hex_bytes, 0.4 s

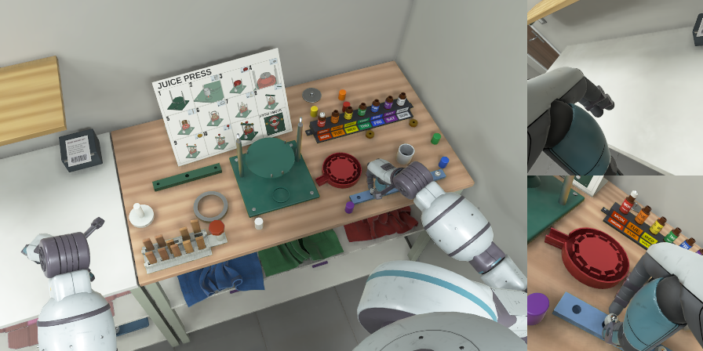R 345 1363 809, -1 100 0, -29 0 96, 2, tips 21 42 153, 24 74 155, 9 54 80. L -511 1115 449, 0 100 0, 91 0 -41, 119, tips 21 14 152, 30 -130 154, 6 -130 154. Base. Camera 1406, -1 84 54, 100 1 0

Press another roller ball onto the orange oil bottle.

81AA8D5478077F1850FFF80080080080080080080080E7EF800800800800800800000800800800800800800800800800800800800
